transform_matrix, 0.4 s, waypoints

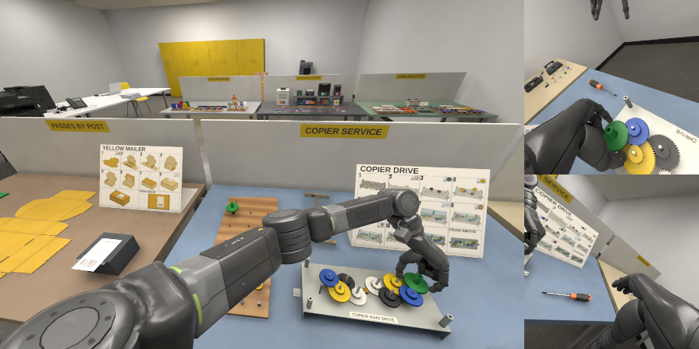R 406 -413 221, 42 2 -91, 91 4 42, 96, tips 15 -12 123, 21 106 124, 4 106 125, -13 107 122, -28 104 102. L 551 -81 91, -16 -1 -99, -9 100 1, 37, tips 15 -11 125, 15 -82 125, 6 -43 71, -10 -40 62, -22 -40 56. Base. Head 38 30. Camera 83 53 608, 66 53 -52, 62 -79 -3
right matrix: -0.050 0.906 0.420 0.406 0.999 0.045 0.022 -0.413 0.001 0.420 -0.907 0.221; gripper: 0.096; thumb: 0.015 -0.012 0.123; index: 0.021 0.106 0.124; middle: 0.004 0.106 0.125; ring: -0.013 0.107 0.122; little: -0.028 0.104 0.102
left matrix: -0.983 -0.090 -0.162 0.551 -0.090 0.996 -0.007 -0.081 0.162 0.007 -0.987 0.091; gripper: 0.037; thumb: 0.015 -0.011 0.125; index: 0.015 -0.082 0.125; middle: 0.006 -0.043 0.071; ring: -0.010 -0.040 0.062; little: -0.022 -0.040 0.056
base: 0.000 0.000 0.000
head: 0.663 0.522

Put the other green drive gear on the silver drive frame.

left matrix: -0.983 -0.090 -0.162 0.551 -0.090 0.996 -0.007 -0.081 0.162 0.007 -0.987 0.105; gripper: 0.036; thumb: 0.015 -0.012 0.125; middle: 0.006 -0.043 0.074; ring: -0.010 -0.040 0.065; little: -0.022 -0.040 0.058
